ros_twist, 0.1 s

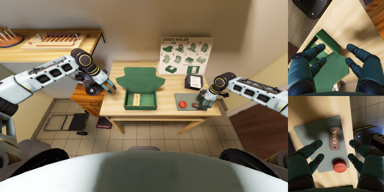R 437 -398 942, -1 0 -100, -97 23 0, 57, tips 19 -37 131, 19 36 131, -19 37 131, -19 -37 131. L 483 212 1047, 2 -24 -97, 71 68 -16, 44, tips 19 30 131, 19 -30 131, -19 -30 131, -19 31 131. Base. Head 0 58. Camera 123 0 1524, 53 0 -85, 0 -100 0

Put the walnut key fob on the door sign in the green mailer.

right_twist: {linear: {x: 0.005, y: -0.007, z: -0.069}, angular: {x: 0.00, y: 0.00, z: 0.00}}
right_gripper: {position: 0.057}
right_thumb: {thumb_x: 0.000, thumb_y: 0.000, thumb_z: 0.000}
right_index: {index_x: 0.000, index_y: 0.000, index_z: 0.000}
right_middle: {middle_x: 0.000, middle_y: 0.000, middle_z: 0.000}
right_ring: {ring_x: 0.000, ring_y: 0.000, ring_z: 0.000}
left_twist: {linear: {x: 0.000, y: 0.000, z: 0.000}, angular: {x: 0.00, y: 0.00, z: 0.00}}
left_gripper: {position: 0.045}
left_thumb: {thumb_x: 0.000, thumb_y: 0.000, thumb_z: 0.000}
left_index: {index_x: 0.000, index_y: 0.000, index_z: 0.000}
left_middle: {middle_x: 0.000, middle_y: 0.000, middle_z: 0.000}
left_ring: {ring_x: 0.000, ring_y: 0.000, ring_z: 0.000}
cmd_vel: {linear: {x: 0.000, y: 0.000}, angular: {z: 0.00}}
head: {pan: 0.00, tilt: 0.00}
